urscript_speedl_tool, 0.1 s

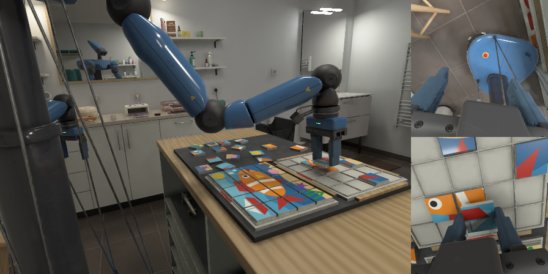R 331 245 627, 6 100 -2, 37 -5 -93, 47. L -573 291 931, 0 100 0, 97 0 -25, 94. Base. Camera 1172, -1 25 97, 100 6 0

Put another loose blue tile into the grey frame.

speedl(in_tool([-0.082, 0.231, 0.015, -0.05, 0.04, 0.00]), a=5) # right
rq_move(158) # right
speedl(in_tool([0.000, 0.000, 0.000, 0.00, 0.00, 0.00]), a=5) # left
rq_move(0) # left
set_base([0.000, 0.000, 0.00])
